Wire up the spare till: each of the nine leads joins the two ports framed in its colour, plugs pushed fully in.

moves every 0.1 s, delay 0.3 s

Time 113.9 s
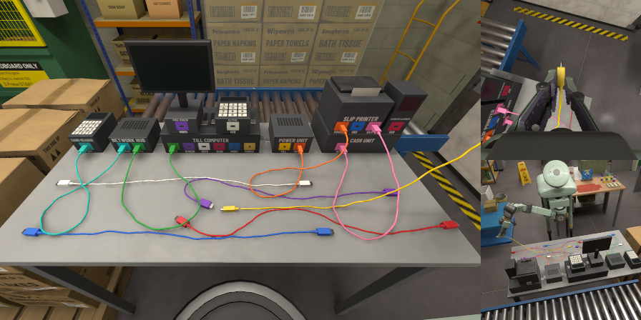C545 R640544333555582518530500405012e584542249 E500545

R462521510498487504500
R449524510497484505500e506516488
R441522510496481506500e504512490
R436516508495479507500e503509495
R433511507495478507500e499498494
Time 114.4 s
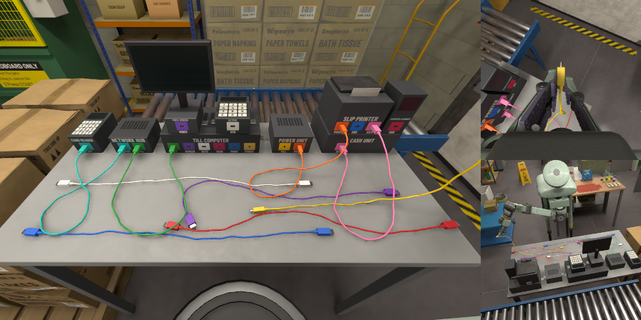C545 R635545336552581528547500412012e586548247 E500545

R433508507495479506500e497492496
R432507506494479506500e499497505
R433509507493478506500e501501513
R435512507493478505500e498493509
R436519509493479504500e497491510
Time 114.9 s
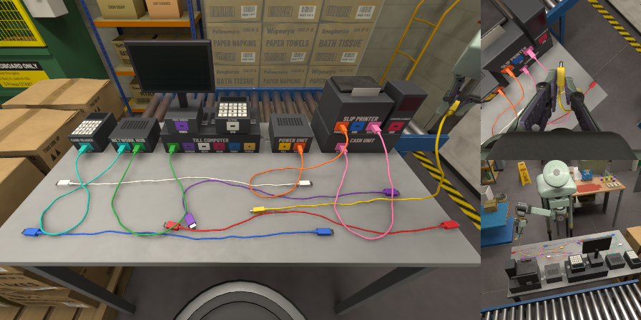C545 R601553340532587537576499436012e586549243 E500545

R440527510494481504500e501502517
R445538513494482503500e504512522
R454545514495485502500e505518523
R462550515496488502500e505521523
R467554516496490502500e505523522
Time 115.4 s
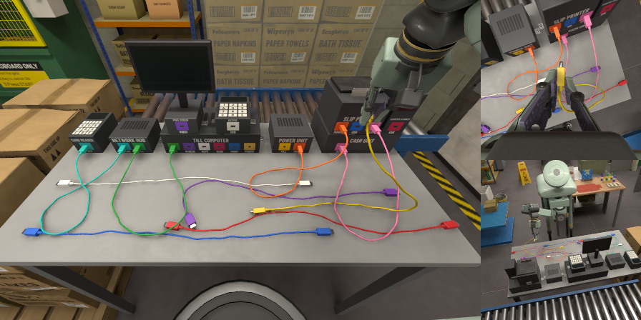C545 R570559344513593535594499466012e586548249 E500545

R470558516497490501500e503524523
R474557516498491500500e502525522
R480548518498493501500e501522521
R486540520498496501500e499518522
R492531521499498500500e497513521
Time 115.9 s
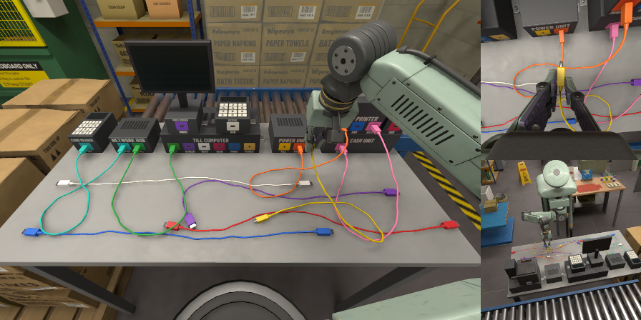C545 R546589352502596528600500492012e588559261 E500545

R495525523500498500500e497518521
R498518521e497517518
R500512516
R500506508
R500501502
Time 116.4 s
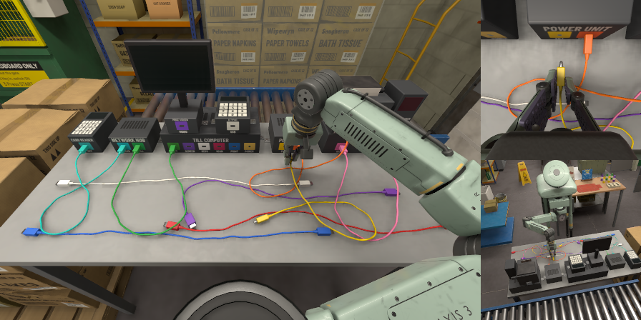C545 R539610363499597525600501500012e587569273 E500545

hold
hold
R499499505
R499498509
R499499510
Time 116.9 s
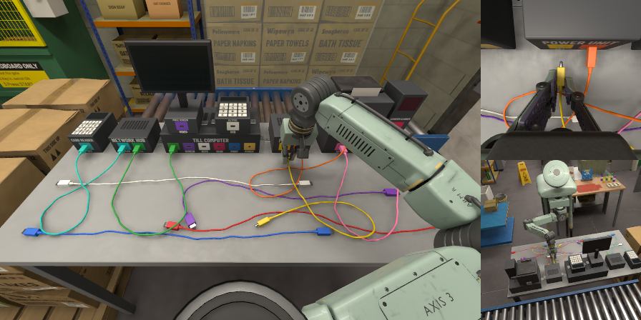C545 R539613368499597526600500500012e586572277 E500545

R499500509
R500500508
R500500507
R500500507
R501500508501500500500
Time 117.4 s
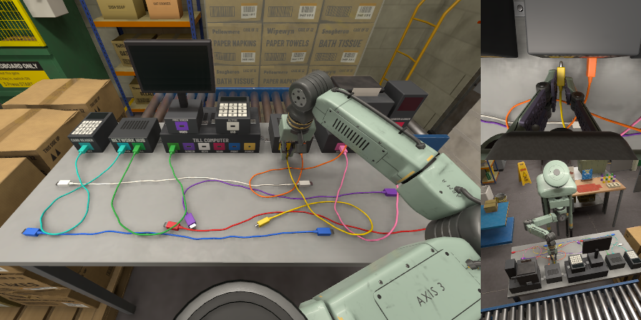C545 R538613372499597526600501500012e585572280 E500545

R501500511502500500500
R500500514503500500500
R500501515504501499500
R500501513
R500501512505500500500
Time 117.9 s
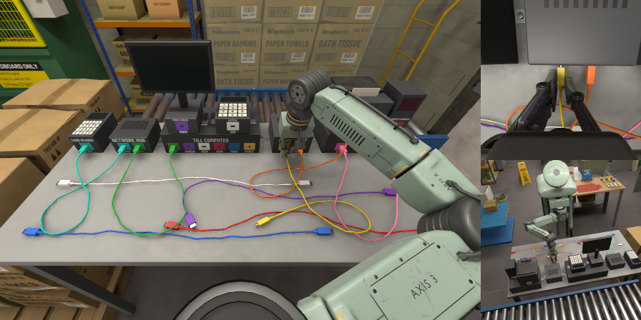C545 R538613376499597525600501501012e584572284 E500545

R501501510504500500500
R500500504503500500500e501498497
R500500500502500500500e502498495
R500500499e501499497
hold
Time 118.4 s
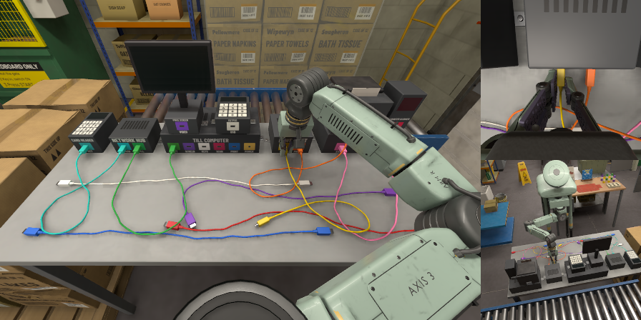C545 R538613376500597525600500500012e583572285 E500545

hold
hold
R500500500500500500510
hold
hold
hold
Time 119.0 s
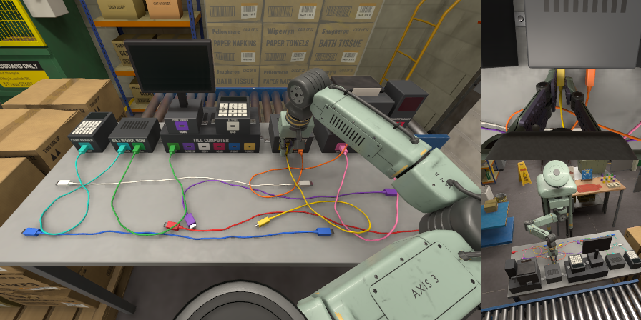C545 R538613375500596526600500500012e584571283 E500545

hold
hold
R500495497
R500488493
R500482486
R500481476500499500500
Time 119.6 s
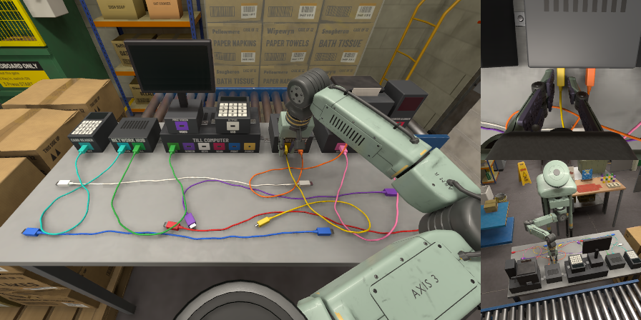C545 R538613375500596526600500500022e584571283 E500545

R498486471500494501520e508495476
R495493473500486501500e507502479
R492497476499479500500e506508484
R491500478499475500500e505510486
R490500479500473500500
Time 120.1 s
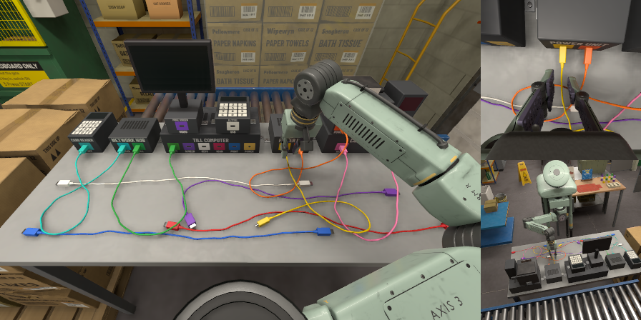C545 R538605366499596527600500504023e586568276 E500545

R490500479500473500500
R490500479499473500500
R491501479499473500500
R491500479499473500500e502511494
R490500479500473500500e502508496
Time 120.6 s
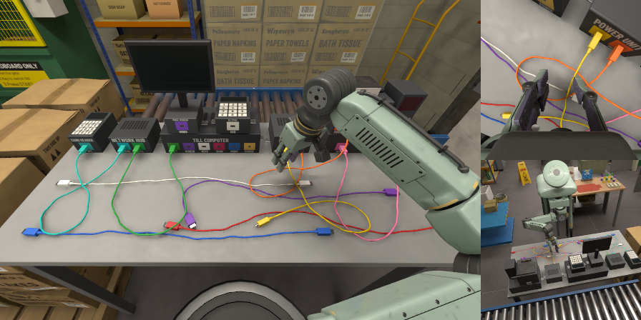C545 R533604353487596524588500548042e589574268 E500545

R490500479500473500500e501509496
R490501478499472500500e500511500
R491500478499472500500e501501497
R491500479500473500500e501492494
R491500479500474500500e501494496
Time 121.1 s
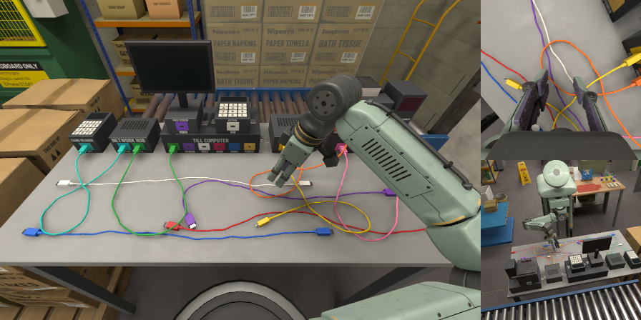C545 R528604341477596513548500588042e590580265 E500545

R491500479500474500500
R491501479499473500500e501488495
R491500479499473500500e501477492
R491500479500473500500e500482495
R491500480500474500500e499491501
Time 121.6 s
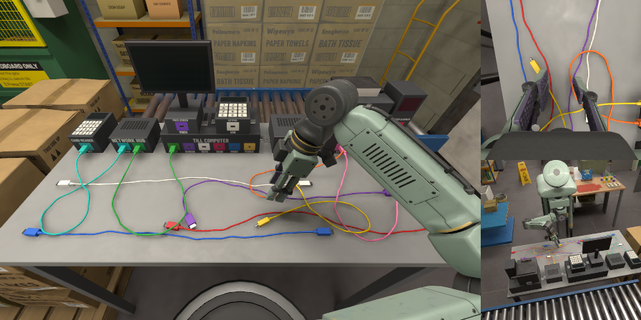C545 R522604329473596500499499600042e590581263 E500545

R493500483500478500500e498487500
R494500487500484500500e499489498
R497500493500491500500e499494500
hold
R500500500
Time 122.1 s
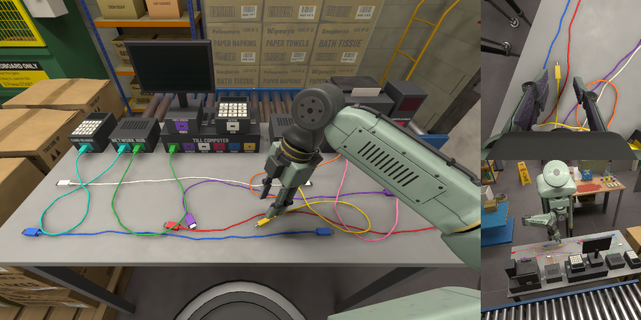C545 R518604318477597489455499589042e590572261 E500545

hold
hold
R501509500500501500481
R502518500500502500500
R502522500500502500500
R502522501500502500500
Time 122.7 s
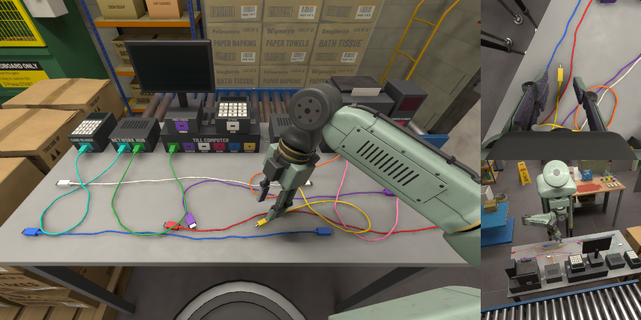C545 R518604317477597488450499587042e590570261 E500545

R502519501e501507495
R501515500e500504497
R500512499
R500511500500500500477
hold
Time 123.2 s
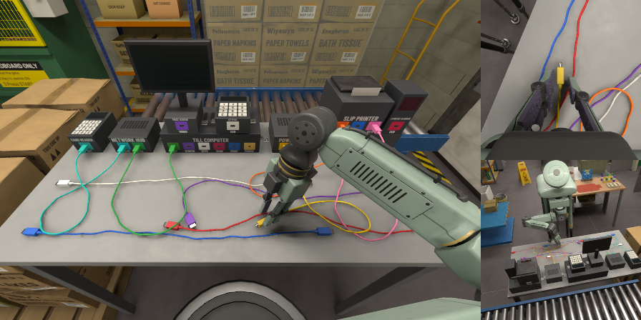C545 R519615317477597488453500588023e591576259 E500545

R500502500
R500500500
hold
hold
R500498500
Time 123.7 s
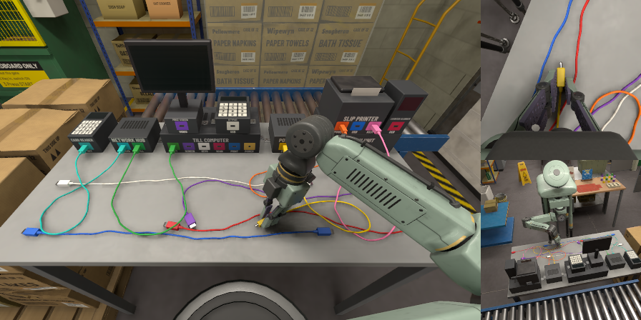C545 R519619317477596488453500588013e591579258 E500545

R500490501500501500500
R499481503500504500500
R498481507500511500500
R497486512500518500500e498483502
R496490515500523500500e499482499
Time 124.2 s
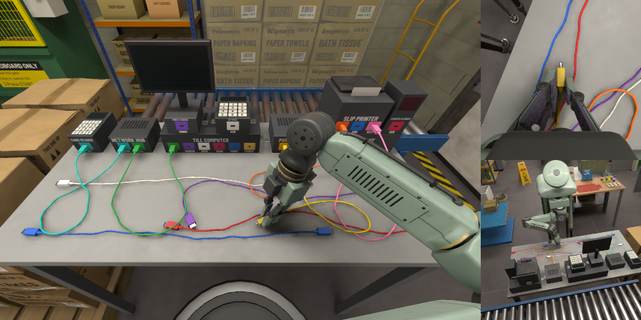C545 R519616318477597488454500589012e591578258 E500545

R495494517500526500500e499485500
R495497518500527501500e498487501
R496497518500527500500
R496496518500527500500
R495496518501527500500
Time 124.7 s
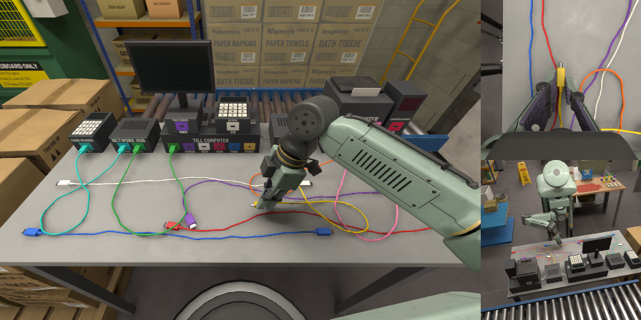C545 R517610324474597496486500599012e590569259 E500545

R495497518501528500500e496481502
R496497517500527500500e495478503
R496497518500527500500e494479506
R496497518500527500500e493478507
R496497517500527500500
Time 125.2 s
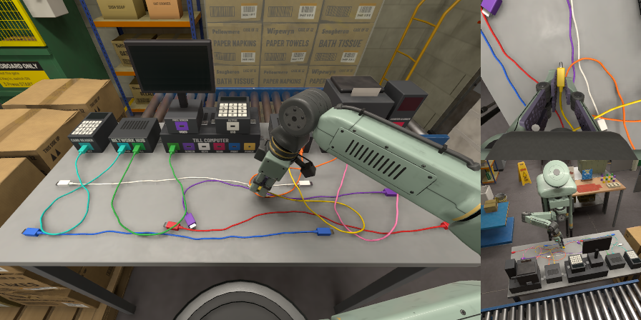C545 R514608335477597511542500591012e589561261 E500545

R496497518501527500500e494489513
R495497518501527500500e495497518
R496497517500527501500e495501520
R496497517500528500500e494500522
R496498519500528500500e491494522
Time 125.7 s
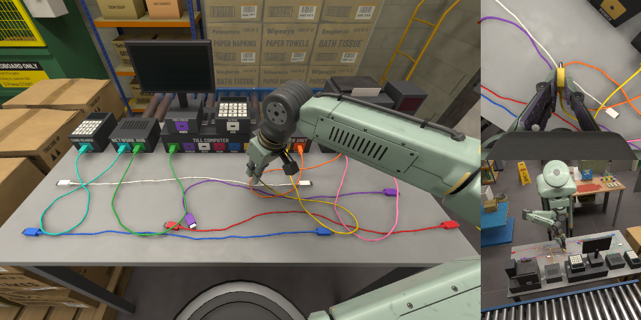C545 R512607344484597520578500563012e585550267 E500545

R496502522500526500500e490498526
R496506525500523500500e490505530
R497511527501516500500e490505527
R499515527501509500500e491505522
R500514522500504500500e493504516
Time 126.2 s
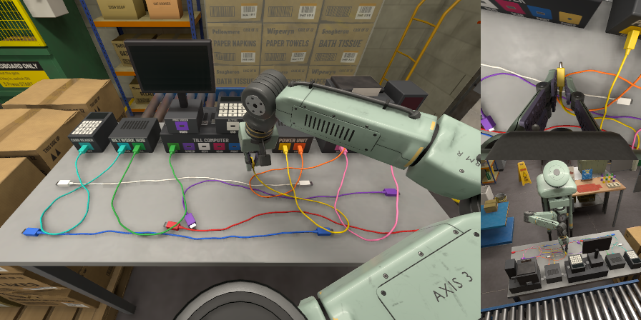C545 R510606354495597525599500517012e580549279 E500545

R500511517e495505512
R500506509501500500500
hold
hold
hold
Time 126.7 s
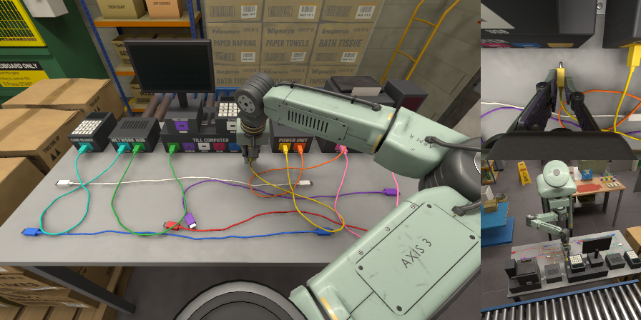C545 R509613367500597525600500500012e576552291 E500545

R500498504
R499498509
R499498510
R499500509
R500500508
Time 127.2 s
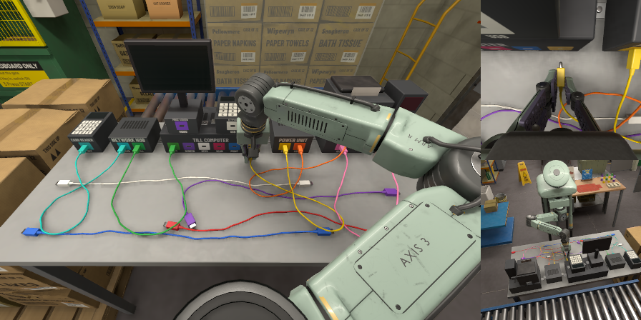C545 R509613369500597526600500500012e576553291 E500545

R500500507
R500500507
R500500508
R500500510502500500500
R500500513503500500500
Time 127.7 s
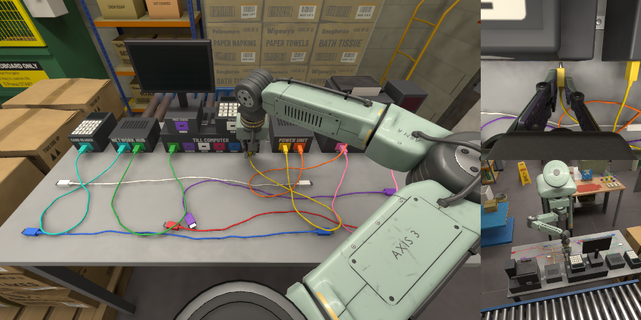C545 R508613373500597526600500500012e574553294 E500545

R500500513504500500500
R500500512
R500500511
R500500509e500497499
R500500504502500500500
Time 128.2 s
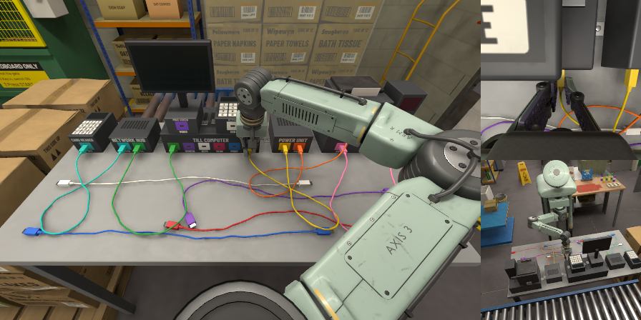C545 R508613376500597526600500500012e573554297 E500545

R500500499501500500500
R500500498
hold
R500499499
hold
